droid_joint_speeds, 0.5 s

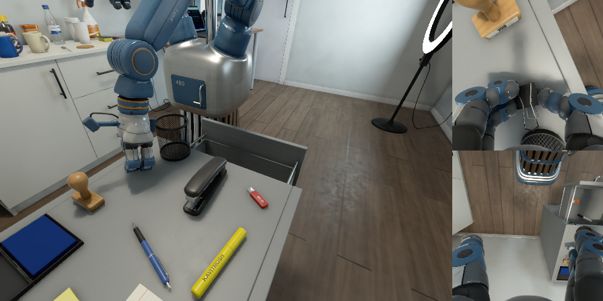R joints -19 17 4 105 -21 68 -58, 411 -91 568, 0 0 -100, 0 100 0, 115, tips 0 -72 116, 15 70 117, -15 70 117. L joints 3 65 -7 68 -22 32 75, 653 207 267, 27 -1 -96, -40 -91 -11, 23, tips 0 24 108, 15 -19 108, -15 -24 110. Torso joints 119. Camera 879 565 569, -72 -38 -58, -48 88 3

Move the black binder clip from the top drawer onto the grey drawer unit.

[0.00, 0.00, 0.00, 0.00, 0.00, 0.00, 0.00, 0.00, 0.000, 0.000, 0.000, 0.000, 0.000, 0.000, 0.000, 0.000, 0.000, 0.03, 0.10, 0.01, -0.10, 0.01, 0.00, -0.02, 0.83, 0.000, 0.004, 0.002, 0.000, 0.000, 0.000, -0.003, -0.009, 0.006, 0.000]
